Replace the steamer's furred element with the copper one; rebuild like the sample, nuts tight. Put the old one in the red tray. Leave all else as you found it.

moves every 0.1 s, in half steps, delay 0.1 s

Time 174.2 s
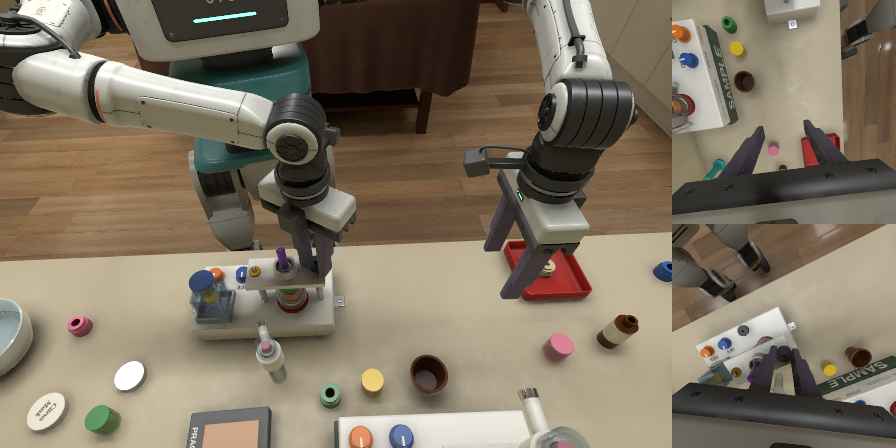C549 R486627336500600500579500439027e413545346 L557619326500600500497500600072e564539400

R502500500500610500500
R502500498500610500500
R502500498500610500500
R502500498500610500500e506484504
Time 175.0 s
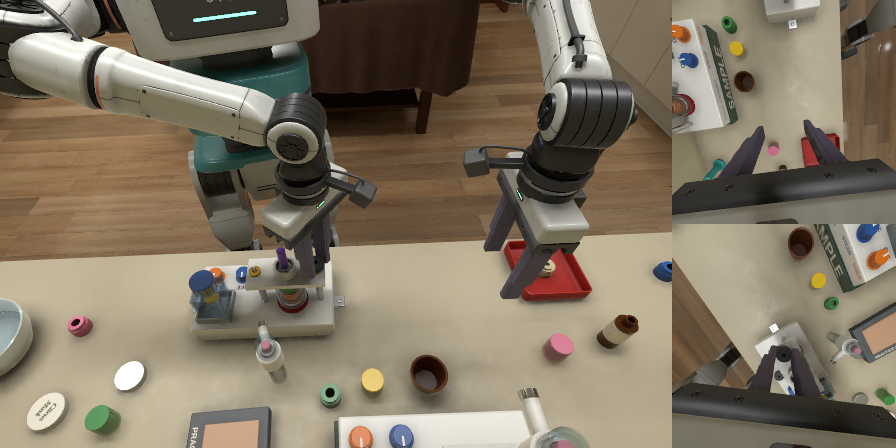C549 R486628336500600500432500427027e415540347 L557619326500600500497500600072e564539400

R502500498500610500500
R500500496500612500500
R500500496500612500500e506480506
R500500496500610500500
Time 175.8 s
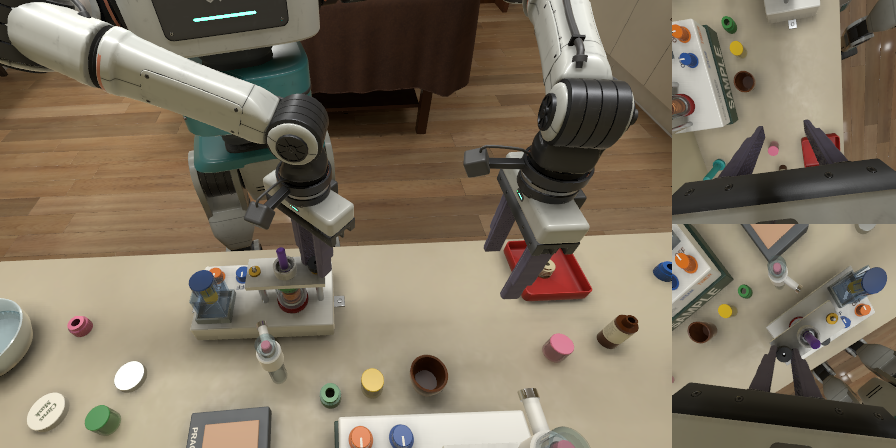C549 R487628336500600501434500575027e417534349 L557619326500600500497500600072e564539400

R500500498498604500500
R498500498498564500500
R498500498498522500500
hold
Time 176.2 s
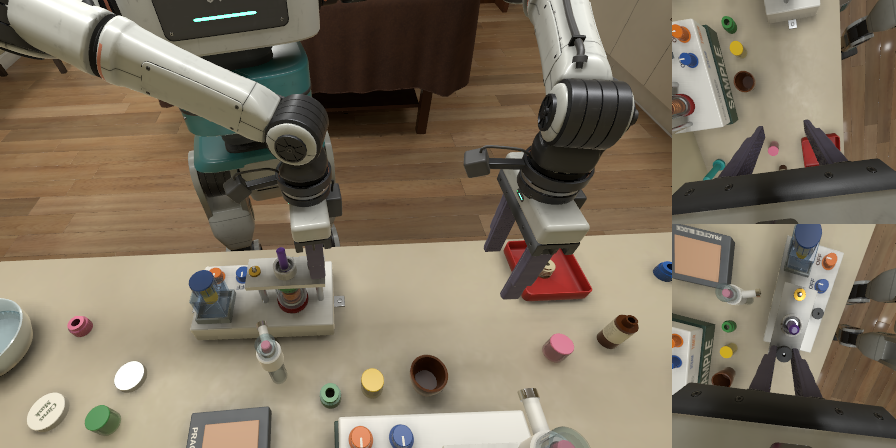C549 R487628336500600500487500599027e419531351 L557619326500600500497500600072e564539400

hold
R498500498498500500511
hold
hold
hold
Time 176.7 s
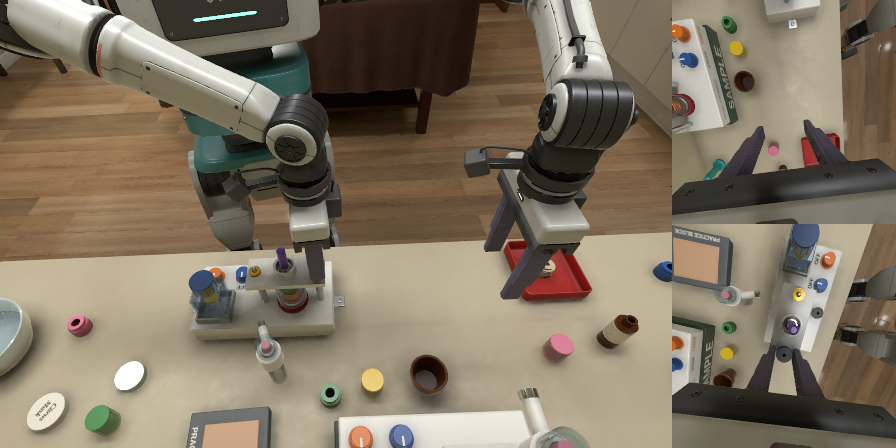C549 R486628336500600500488500599038e419531351 L557619326500600500497500600072e564539400

R502500500500492500500
R502500500500456500500
R500502502500420500500
R500500500500400500500
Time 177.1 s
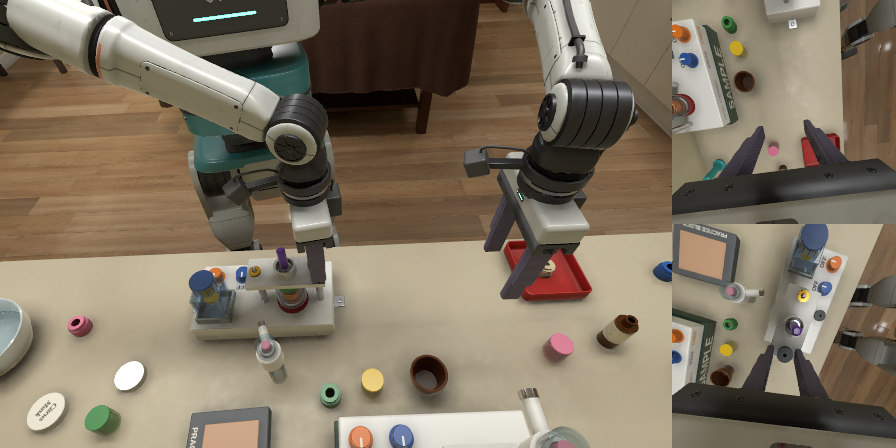C549 R487628336500600500474500597038e419531350 L557619326500600500497500600072e564539400

R500500500500392500500
R500500500500390500500
R500500500500390500500
R500500500500390500500
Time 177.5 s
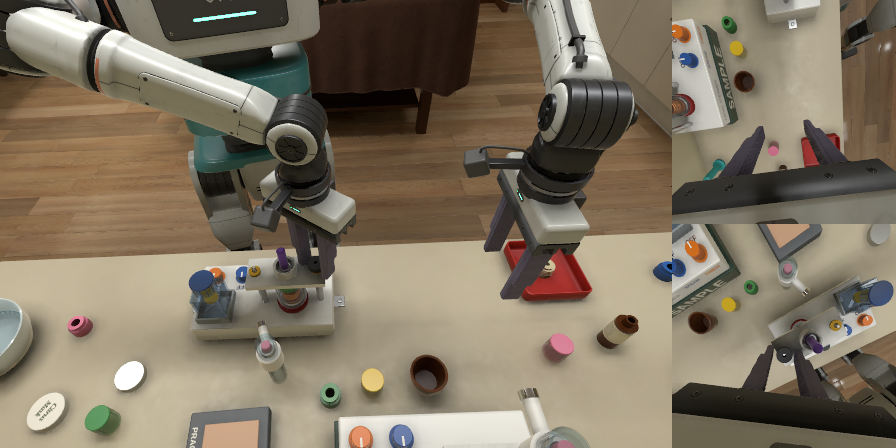C549 R486628336500600500413500549038e417535348 L557619326500600500497500600072e564539400

R500500500500390500500
R500500500500390500500e496506498
R500500500500390500500
R500500500500390500500
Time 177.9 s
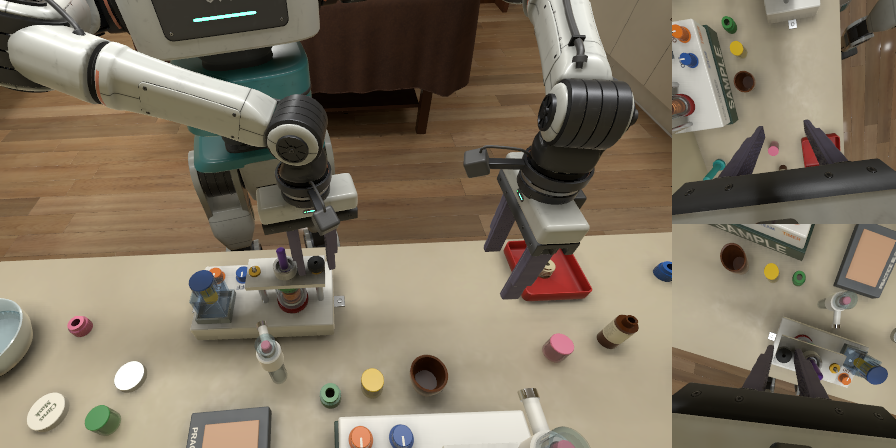C549 R486628336500600500405500469038e416538347 L557619326500600500497500600072e564539400

R500500500500390500500
R500500500500390500500
R500500500500390500500
R500502500500390500500
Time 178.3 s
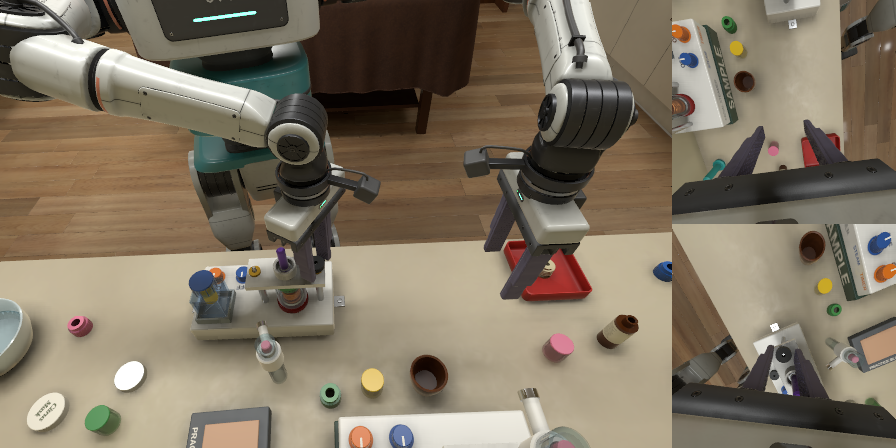C549 R486628336500600500460500409038e415541347 L557619326500600500497500600072e564539400

R500502500500390500500
R500500500500390500500
R500500500500390500500
R500500500500390500500
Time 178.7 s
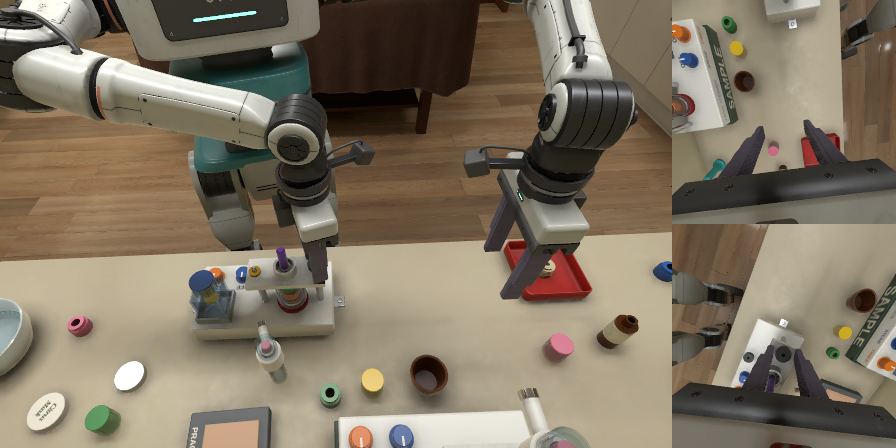C549 R486628336500600500541500409038e414544346 L557619326500600500497500600072e564539400

R500500500500390500500
R500500500500392500500
R500500500500392500500
R500500500500390502500e502500500
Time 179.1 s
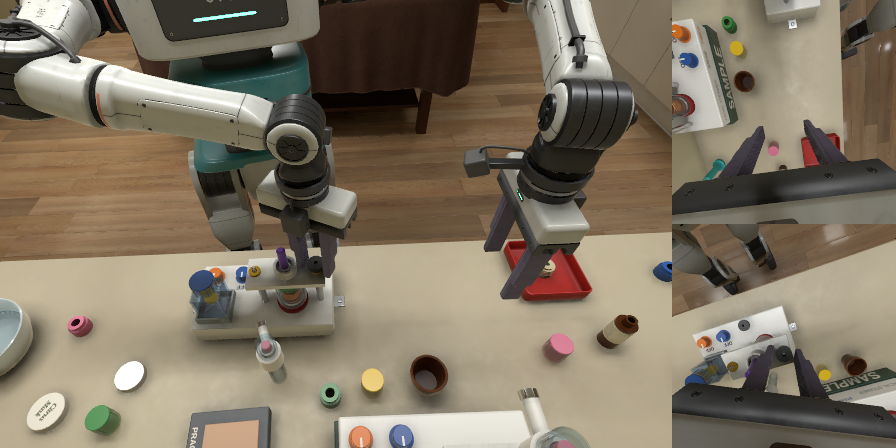C549 R486628336500600500595500468038e413546345 L557619326500600500497500600072e564539400

R500500500500390502500
R500500500500390500500
R500500500500390500500
R500500500500390500500
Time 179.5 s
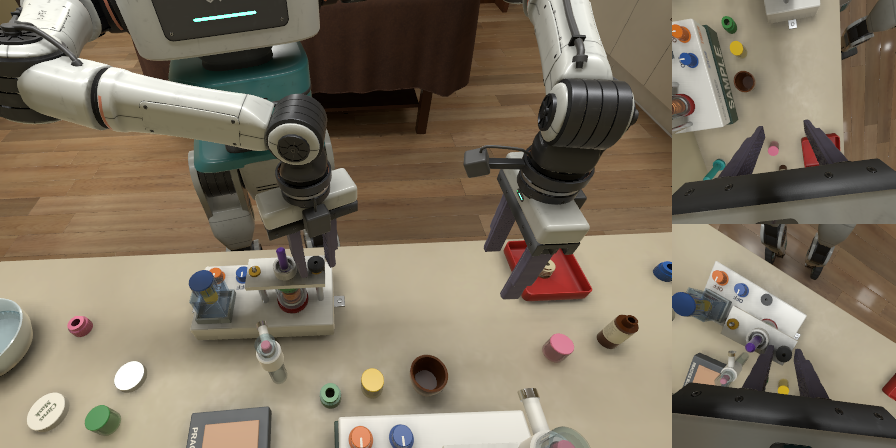C549 R486628336500600500587500549038e413547345 L557619326500600500497500600072e564539400

R502500500500398500500
R500500500500436500500
hold
R500500500500496500500
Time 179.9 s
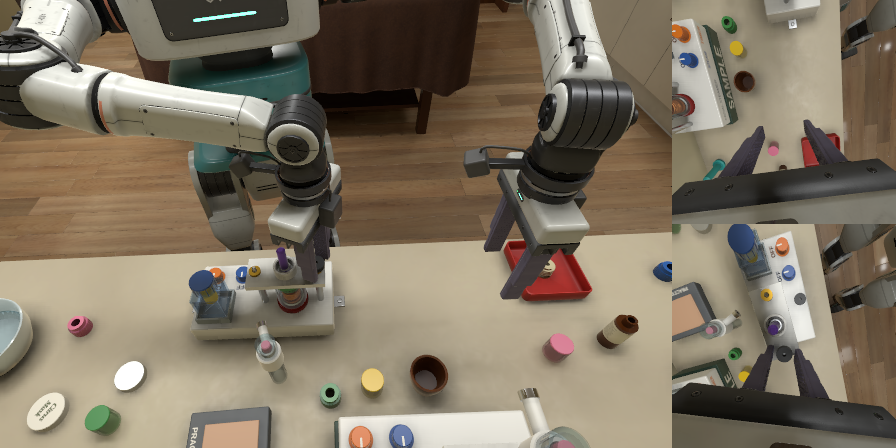C549 R487628336500600500536500593038e413549345 L557619326500600500497500600072e564539400

hold
R500500500
R500500500500500500483
hold
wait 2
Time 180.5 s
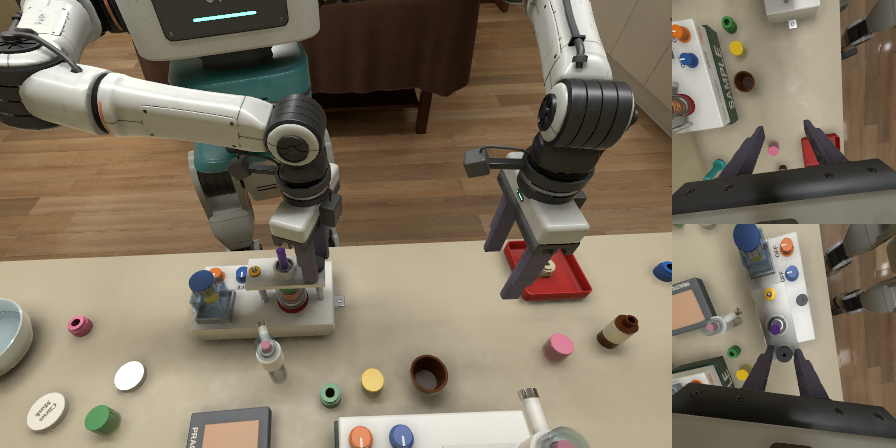C549 R487628336500600500534500594038e413549345 L557619326500600500497500600072e564539400

hold
hold
R498500498500508500500
R498500498500542500500
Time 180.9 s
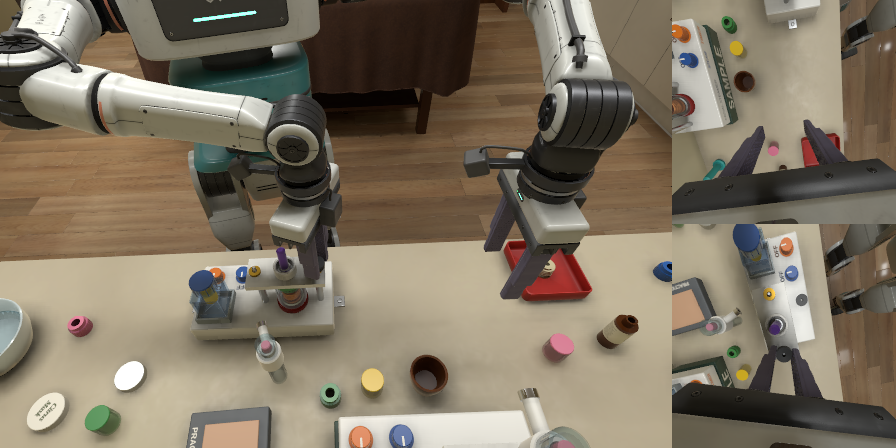C549 R487628336500600500534500594027e413549345 L557619326500600500497500600072e564539400

R498500498500580502490
R500500498500600502500
R500500500500608500500e502486502
R500500500498610500500
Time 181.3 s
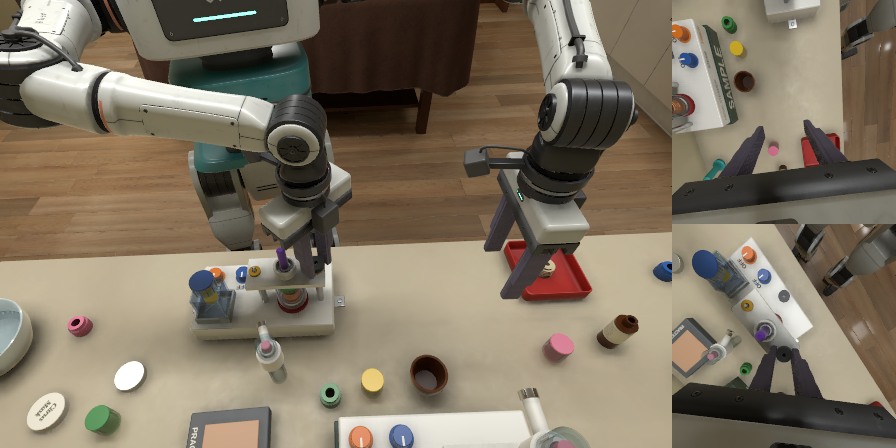C549 R487628336500600501576500565027e413548345 L557619326500600500497500600072e564539400

R500500500500610500500
R500500500500610500500
R500500500500610500500
R500500500500610500500
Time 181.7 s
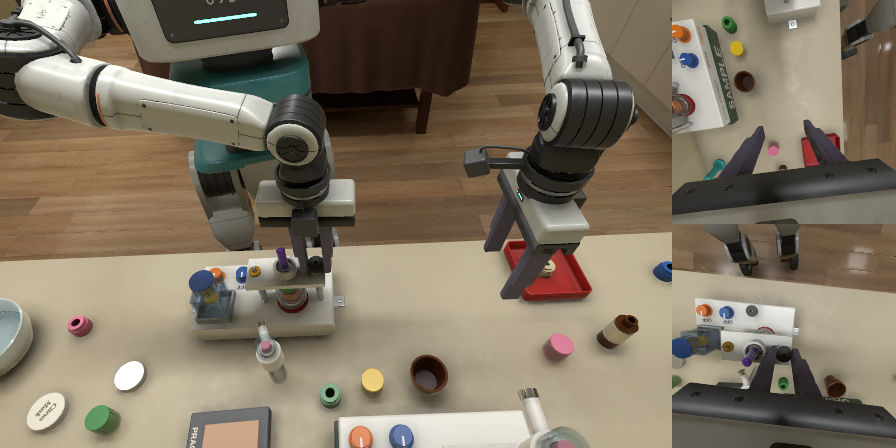C549 R486628336500600500599500488027e413546346 L557619326500600500497500600072e564539400

R500500500500610500500
R500500500500610500500
R502500500500610500500
R502500498500610500500
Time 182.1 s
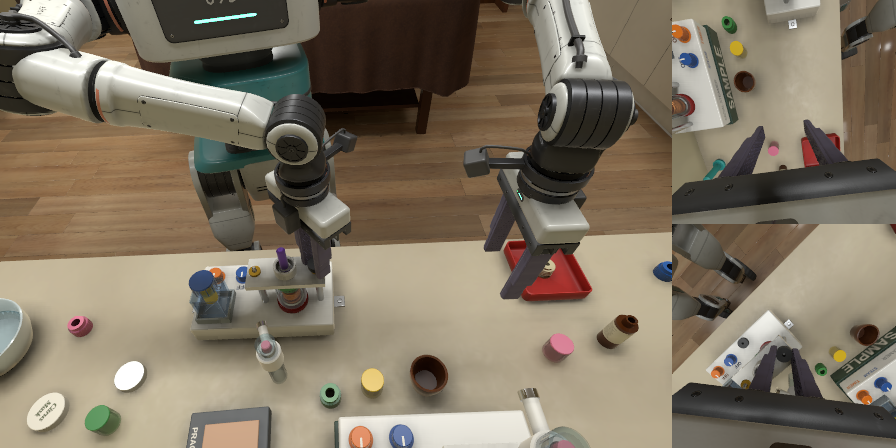C549 R486628336500600500558500418027e413544346 L557619326500600500497500600072e564539400

R502500498500610500500
R502500498500610500500
R502500498500610500500e506482504
R502500498500610500500
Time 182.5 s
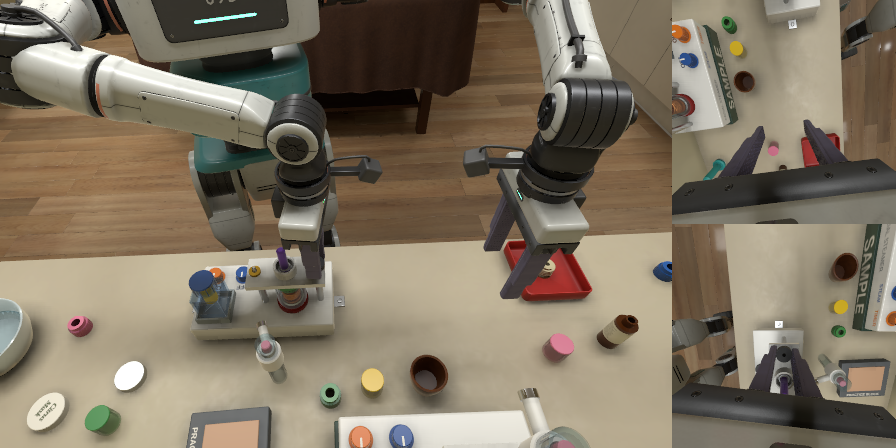C549 R486628336500600500478500402027e414543346 L557619326500600500497500600072e564539400

R502500498500612500500
R502500498500612500500
R502500498500610500500
R500500498500610498500
